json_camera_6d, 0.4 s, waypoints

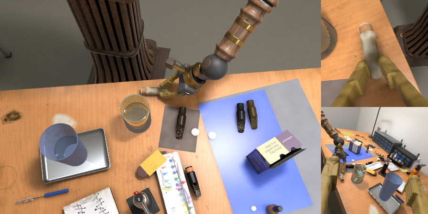R -406 -265 664, 84 54 -10, -54 77 -35, 100. L 15 -55 960, -64 26 73, 4 -93 36, 15. Camera 1774, -1 -36 -93
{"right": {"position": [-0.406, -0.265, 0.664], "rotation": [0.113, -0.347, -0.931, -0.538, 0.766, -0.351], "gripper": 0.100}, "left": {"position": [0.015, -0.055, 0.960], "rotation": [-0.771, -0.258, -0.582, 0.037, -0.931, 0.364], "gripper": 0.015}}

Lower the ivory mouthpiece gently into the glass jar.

{"right": {"position": [-0.406, -0.265, 0.664], "rotation": [0.115, -0.347, -0.931, -0.539, 0.765, -0.352], "gripper": 0.100}, "left": {"position": [-0.003, -0.088, 0.815], "rotation": [-0.955, -0.139, -0.263, 0.038, -0.933, 0.357], "gripper": 0.010}}
